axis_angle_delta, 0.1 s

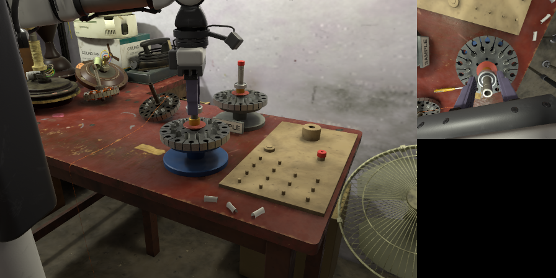R 644 -88 131, 0 0 -100, -97 -25 0, 41. Base. Camera 9 -319 354, 87 28 -41, 30 -95 -1

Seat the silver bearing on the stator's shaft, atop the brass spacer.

position: 0.0 0.0 0.8
